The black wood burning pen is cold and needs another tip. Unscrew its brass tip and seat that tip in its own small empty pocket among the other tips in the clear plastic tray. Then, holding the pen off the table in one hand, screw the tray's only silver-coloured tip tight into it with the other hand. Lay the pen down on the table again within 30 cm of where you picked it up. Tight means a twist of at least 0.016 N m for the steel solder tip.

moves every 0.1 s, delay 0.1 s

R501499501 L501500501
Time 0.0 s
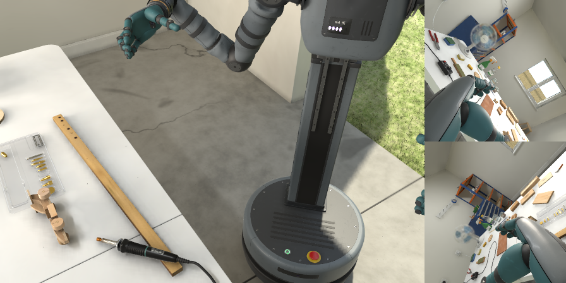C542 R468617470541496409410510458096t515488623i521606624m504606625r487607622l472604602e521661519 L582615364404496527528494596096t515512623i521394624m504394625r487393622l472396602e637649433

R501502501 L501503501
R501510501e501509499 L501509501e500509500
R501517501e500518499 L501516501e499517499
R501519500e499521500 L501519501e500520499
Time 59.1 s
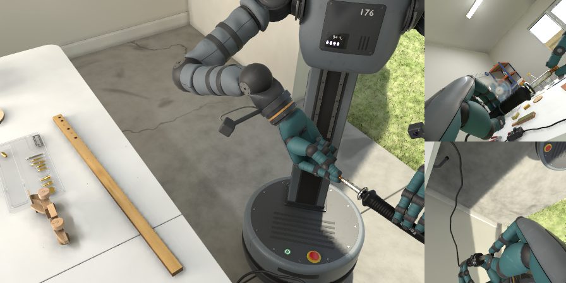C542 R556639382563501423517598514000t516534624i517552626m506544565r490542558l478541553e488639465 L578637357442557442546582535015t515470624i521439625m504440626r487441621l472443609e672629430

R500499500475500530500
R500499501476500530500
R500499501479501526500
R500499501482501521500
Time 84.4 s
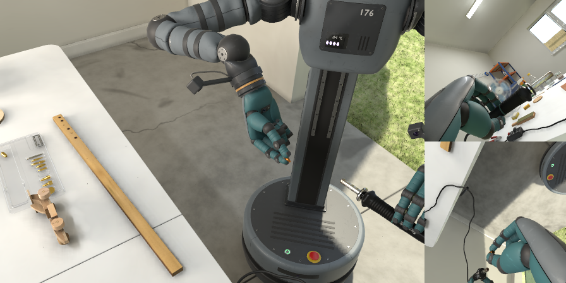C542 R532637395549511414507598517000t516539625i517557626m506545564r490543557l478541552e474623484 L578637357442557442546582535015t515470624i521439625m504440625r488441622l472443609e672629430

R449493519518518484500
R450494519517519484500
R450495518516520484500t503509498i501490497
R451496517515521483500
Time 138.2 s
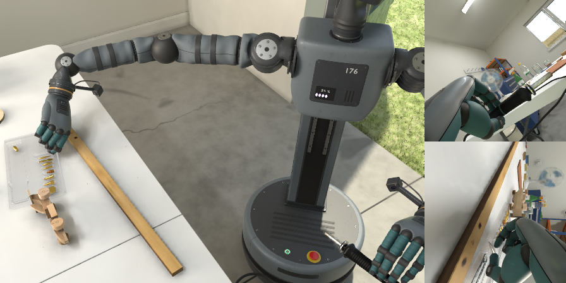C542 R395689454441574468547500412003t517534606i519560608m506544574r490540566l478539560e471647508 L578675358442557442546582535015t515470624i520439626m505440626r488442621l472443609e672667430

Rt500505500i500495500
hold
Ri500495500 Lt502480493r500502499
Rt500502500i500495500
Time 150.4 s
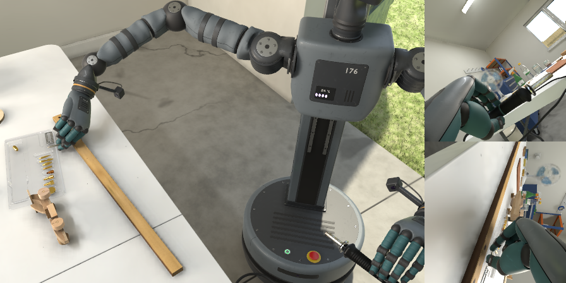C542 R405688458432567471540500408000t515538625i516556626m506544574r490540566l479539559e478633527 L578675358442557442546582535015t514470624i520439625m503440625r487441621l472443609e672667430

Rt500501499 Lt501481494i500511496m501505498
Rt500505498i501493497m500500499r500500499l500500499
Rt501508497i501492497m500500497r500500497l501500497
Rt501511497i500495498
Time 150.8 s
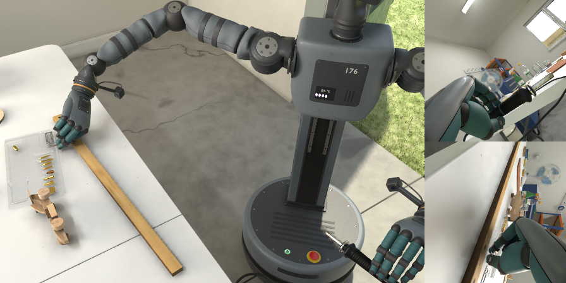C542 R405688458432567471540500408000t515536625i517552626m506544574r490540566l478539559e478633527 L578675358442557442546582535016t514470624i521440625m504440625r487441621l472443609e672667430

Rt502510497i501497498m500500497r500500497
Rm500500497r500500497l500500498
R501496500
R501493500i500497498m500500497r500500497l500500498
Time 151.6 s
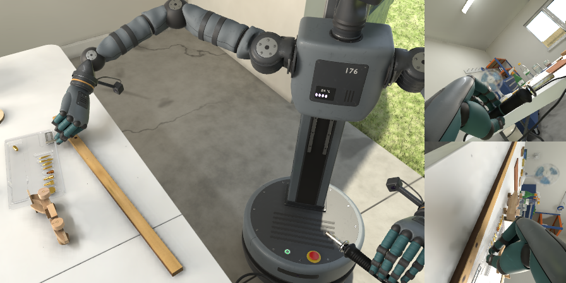C542 R405683458432567471540500408000t515536625i517551625m506544566r490540559l479540553e479631527 L578675358442557442546582535016t514470624i521440625m504440625r487441621l472443609e672667430

R501491501
Ri501498499m500501499r499502499l500501500
hold
R501499500 Lt502480494
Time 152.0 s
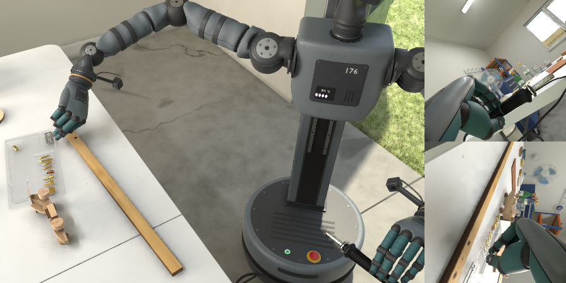C542 R405680458432567471540500408000t515537625i517551625m506544564r490542557l478541552e479630527 L578675358442558442546582535016t514470624i521440625m504440625r487441621l472443609e672667430

hold
hold
R501496501e500498500 L501496501e499497499
R501490501e500492500 L501490501e499491499
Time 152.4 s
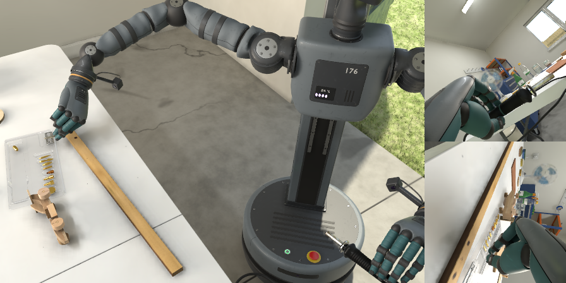C542 R405679458432567471540500408000t515537625i517551626m506545564r490542557l478541552e479629527 L578674358442558442546582535016t514470624i521440625m504440625r487441621l472443609e672666430

R501483501e500485500 L501484501e499485499
R501478501e500480499 L501479501e499479499
R501473501e500477499 L501474500e500474498
R501474501e500478499 L501474500e500475498
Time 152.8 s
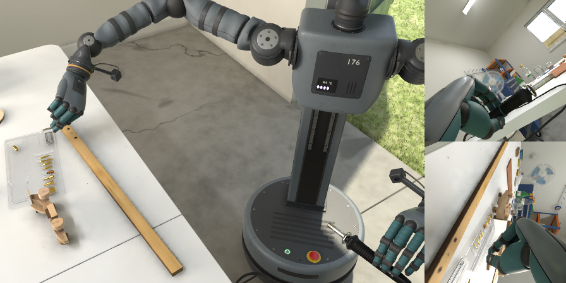C542 R405672458432567471540500408000t515537625i517551626m506545564r490542557l478541552e479624527 L578667358442557442546582535016t514470624i521440625m504440625r487441621l472443609e672660430

R501478501t503510497e500480499 L501478501e500479499
R501480500e499481499 L501480501e499481499
R501479500e499481499 L501480501e499480500
R501478500t502509497e499479499 L501478501e499479499
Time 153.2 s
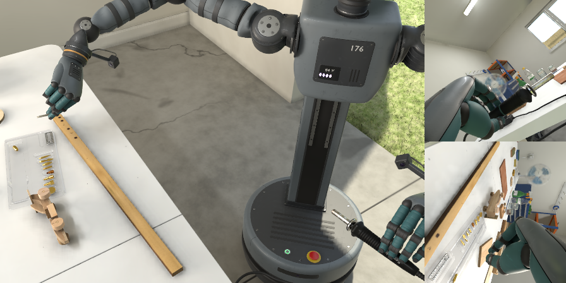C542 R404662458432567471540500408000t516537625i517551626m506545564r490542557l478541552e479614527 L578657357442558442546582535016t514470624i521440625m504440625r487441621l472443609e672650430

R501479501t501508498i499499499m500500501r500500501e499479499 L501478501e499479499
R501478501t500507498m500499502l500499501e500479499 L501478501e499479499
R501478501m500499503r500499502e500480499 L501479501e499480499
R501479501i500500499l501499502e500481499 L502480501t503480494m500504499e499481499
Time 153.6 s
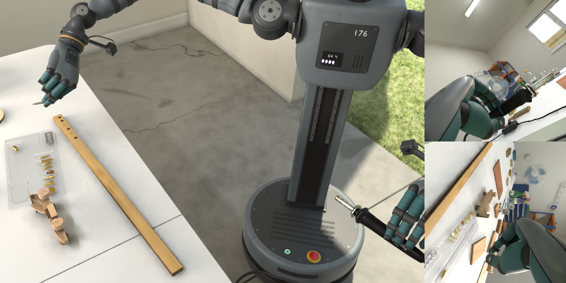C542 R404651458432567471540500408000t516536625i517551625m506544566r490542559l478541553e479602527 L577646358442558442546582535016t514470624i521440625m504440625r487441621l472443609e672638430

R501480501m500500502e500482499 L502481501e499481499
R502481501e499482500 L501481501e499482499
R502484501e499483499 L501484500e498485500
R501490501e498487499 L501490501e498491501
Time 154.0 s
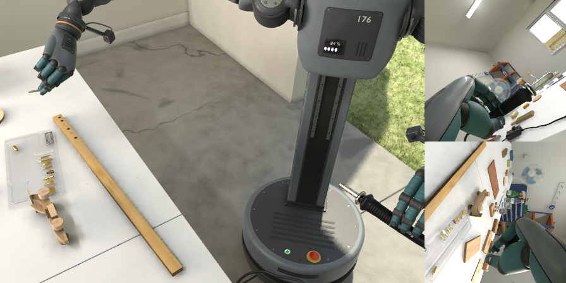C542 R405644458432567471540500408000t516536625i517552626m506544568r490541560l479540554e479596527 L578639358442557442546582535016t515470624i521439625m504439626r487441621l472443609e672632430

Le498497500
hold
hold
hold
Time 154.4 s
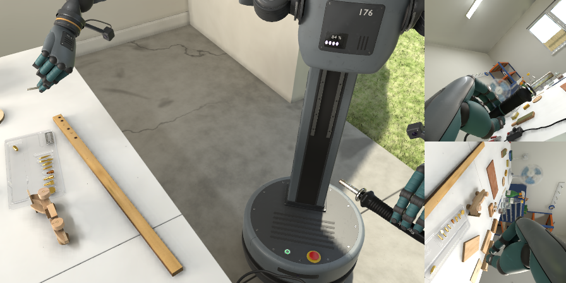C542 R404643458432567471540500408000t516536625i517552626m506544568r490541560l479540554e479593527 L577638358442558442546582535016t515470624i521439625m504439626r487441621l472443609e672630430

hold
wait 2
Re500508503
Re500513505
Re500513504
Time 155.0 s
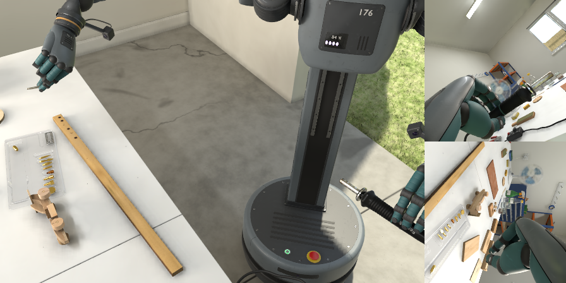C542 R404643458432567471540500408000t516536625i517552626m506544568r490541560l479540554e479594528 L578637357442557442546582535016t515470624i521439625m504439626r487441621l472443609e672629430

Re500512503
R502499500e499513502
Re500512502
Re499513501
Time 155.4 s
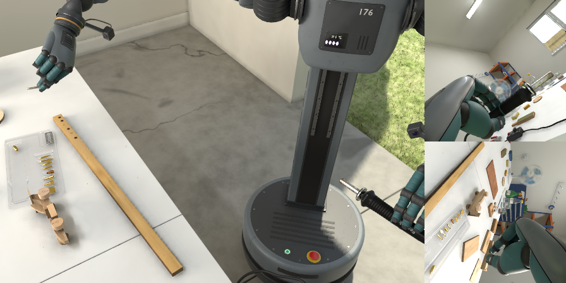C542 R405643458432567471540500408000t516536625i517552626m506544568r490541560l479540554e479600530 L577637358442557442546582535016t515470624i521439625m504439626r487441621l472443609e672629430

Re498514500
Re499512500
Re499512500
Re499512499
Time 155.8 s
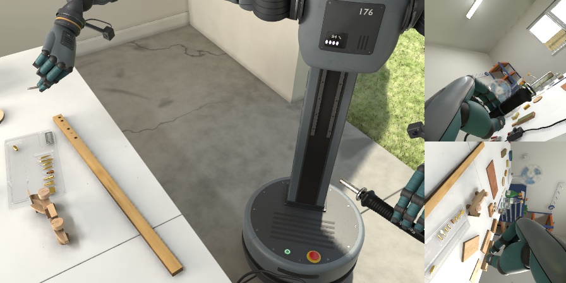C542 R404643458432567471540500408000t516536625i517552626m506544568r490541560l479540554e479605531 L578637358442557442546582535016t515470624i521439625m504439626r487441621l472443609e672629431

Re499513498 Le500500499
Re499513497
Re500514497 Lt502480493m500505497
R501499501e500513497
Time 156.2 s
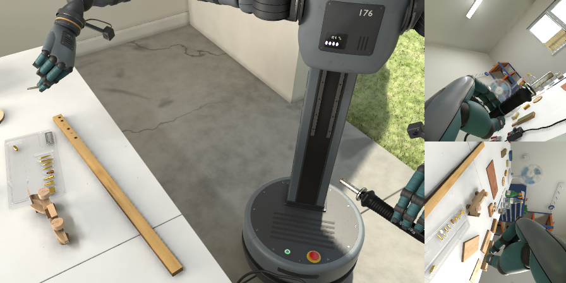C542 R405643458432567471540500408000t516536625i517552626m506544568r490541560l479540554e479613530 L578637358442557442546582535016t515470624i521439625m504439626r487441621l472443609e672629431

Re498512495
Re499513495
Re500514495
Re500512495
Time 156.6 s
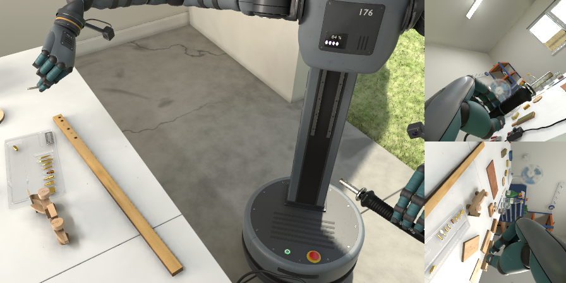C542 R404643458432567471540500408000t516536625i517552626m506544568r490541560l479540554e479617529 L577637358442558442546582535015t515470624i521439625m504439625r487441621l472443609e672629430

Re500513494
Re500513493
Re500513492
Re500513491
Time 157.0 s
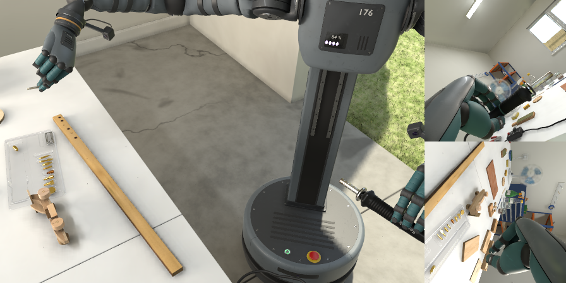C542 R404642458432567471540500408000t516536625i517552626m506544568r490541560l479540554e479625526 L578637358442557442546582535015t515470624i521439625m504439625r487441621l472443609e672629431

Re500514490
Re500513489
Re500513487
Re500513486
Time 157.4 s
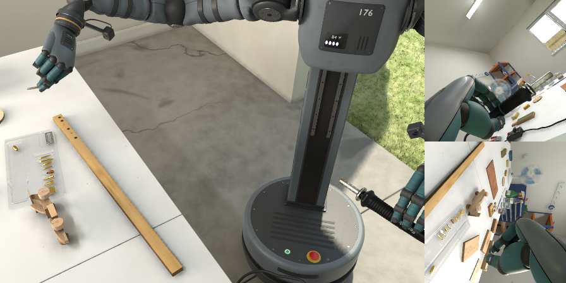C542 R404642458432567471540500408000t516536625i517552626m506544568r490541560l479540554e479631521 L578637358442557442546582535015t515470624i521439625m504439625r487441621l472443609e672629431

Re500512486
Re500509488
hold
hold
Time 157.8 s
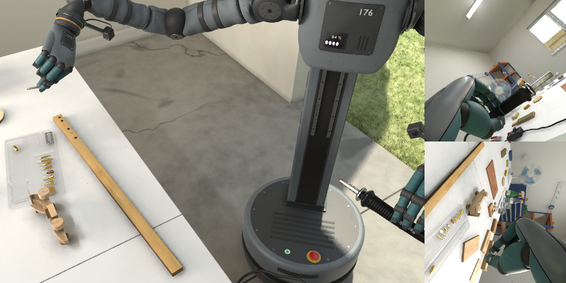C542 R405643458432567471540500408000t516536625i517552626m506544568r490541560l479540554e479635517 L577637358442558442546582535015t515470624i521439625m504439625r487441621l472443609e672629430

hold
R510496498501497500500
R521494494502493499500e500494508
R532492490504488498500e501489514
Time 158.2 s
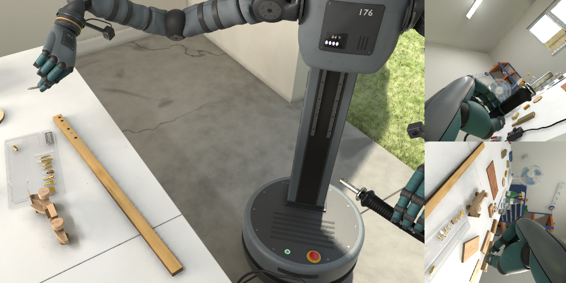C542 R407642457433568469543501410000t516536625i517552626m506544568r490541560l479540554e479634518 L577637358442558442546582535015t515470624i521439625m504439625r487441621l472443609e672629431

R540489487505485498500e499485514
R544489485505483499500e499484513
R545491484505482499500e498488506
R545491484504482498500t501509497i500499499e498493500
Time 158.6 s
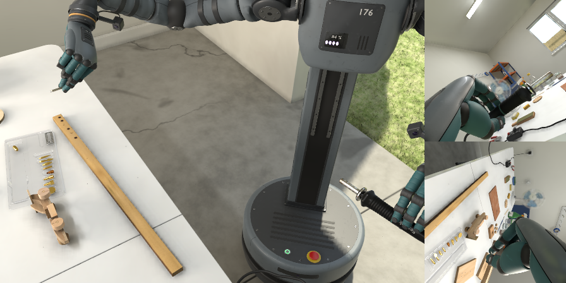C542 R422638451441571462560506420000t516536625i517552626m506544568r490541560l479540554e479629523 L578637358442557442546582535015t515470624i521439625m504439625r487441621l472443609e672629431

R545491484503483498500t501510497e497494497
R545491484503483499500i501498499m500500499l500500499e496494495
R546492483503482500500i501497498m500500498r500501499l500501499e495493494
R546493482502482500500r500501498l500501498e495491494
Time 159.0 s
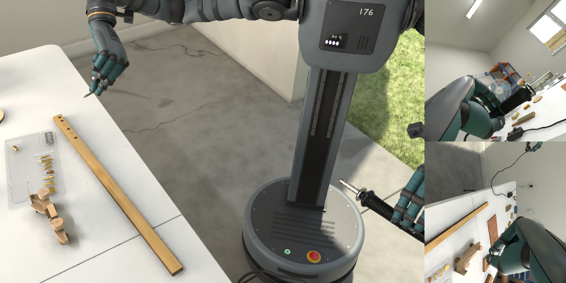C542 R445635442456575451581510442000t516537625i517552626m506544567r490541560l479540554e478626522 L577637358442557442546582535015t515470624i521439625m504439625r487441621l472443609e672629430

R546493482502482500500i500497498m500501498e495489494
R546494482501482501500t501510497i500497498e494488491
R546494482501482501500e494488491
R547494481500482501500
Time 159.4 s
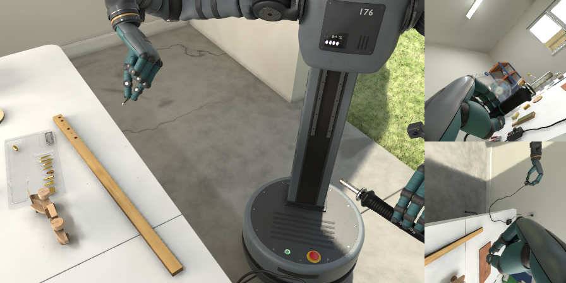C542 R466632433469576443593512466000t516537625i517552626m506545565r490542558l478541552e475621519 L578637358442557442546582535015t515470624i521439625m504439625r487441621l472443609e672629430

R547495480499482501500
R548496480499482502500 Lt501480493m501504499
R548496480499482502500
R548497479498483502500
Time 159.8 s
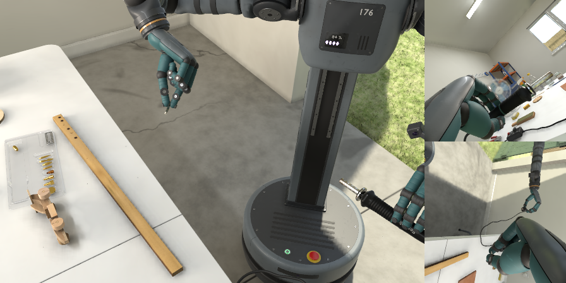C542 R484630425482575437598515489000t515537625i517552626m506545565r490542558l478541552e473614514 L577637358442558442546582535015t515470624i521439625m504439625r487441621l472443609e672629430

R549497479497483502500
R549498478496482502500
R549498478496482503500
R549498477496483503500
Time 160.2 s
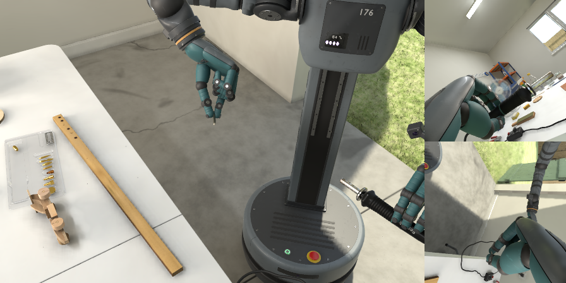C542 R509630414499573431596519518000t515537625i517552626m506545565r490542558l478541552e472597500 L578637358442557442546582535016t515470624i521439625m505439626r487441622l472443609e672629430

R550499476495483503500
R550499476494483503500
R550499475493483503500e516479455 L501499501
R550500474493484503500e520482454
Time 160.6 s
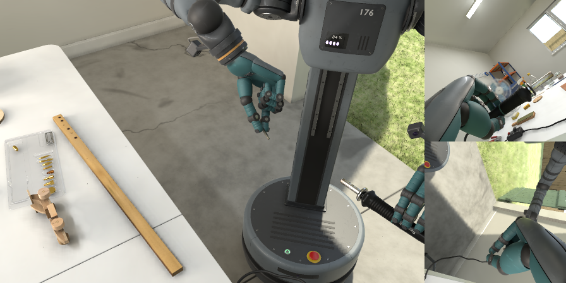C542 R529629404511569429589525538000t515537625i517552626m506545565r490542558l478541552e475589486 L578637357442557442546582535016t515469624i521439625m505439626r487441622l472443609e672629431

R549501476493485503500e523489454
R541501480494487502500e520495463
R529500485495491501500
R517499490496495500500
